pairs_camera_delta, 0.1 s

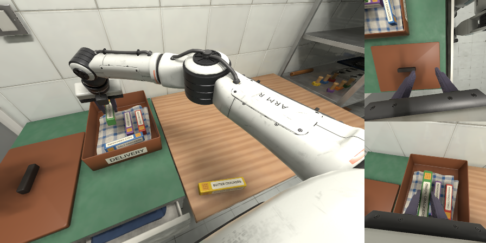R -307 -50 574, -26 37 89, 91 -21 36, 31. L -463 151 299, 0 72 70, 43 63 -65, 66. Base. Head -25 44. Camera 498, 0 -72 -69

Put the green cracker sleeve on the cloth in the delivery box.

R: position x=-5 y=-1 z=+1 rotation rx=+0.4 ry=+0.1 rz=+0.6 grip=-3 | L: position x=+0 y=+0 z=+0 | base forward=+0 left=+0 turn_left=+0.0
